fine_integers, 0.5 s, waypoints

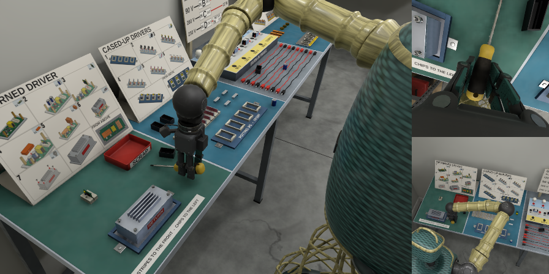R 559 63 60, 0 0 -100, 4 -100 0, 31. Base. Camera 197 647 726, 37 -69 -62, -87 -49 3
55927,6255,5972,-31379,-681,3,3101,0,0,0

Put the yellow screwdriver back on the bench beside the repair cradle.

54825,6156,1853,-31366,-690,71,2544,-7,3,0
